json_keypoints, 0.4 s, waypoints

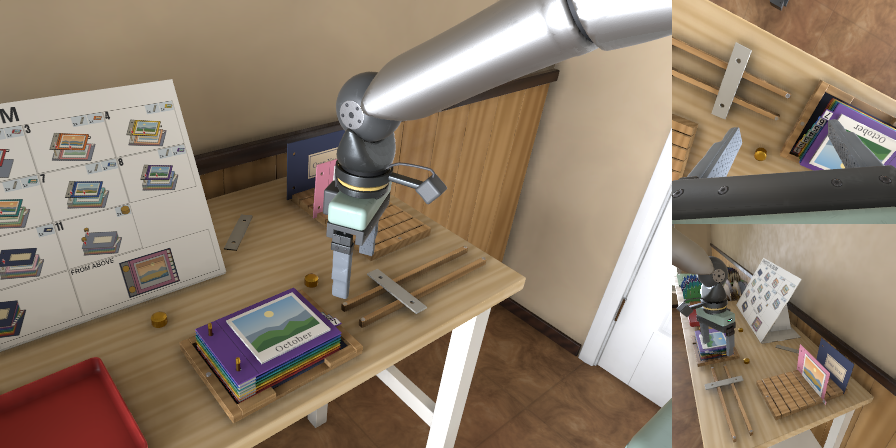R 490 278 93, 0 1 -100, -51 86 0, 94. Camera 51 685 536, 65 -54 -53, -61 -79 6
{"arm": {"points": [490.3, 277.7, 212.8, 519.4, 229.4, 92.6, 461.4, 327.4, 93.0]}}

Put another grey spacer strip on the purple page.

{"arm": {"points": [487.5, 198.9, 203.1, 488.7, 142.1, 83.0, 486.3, 255.9, 83.2]}}
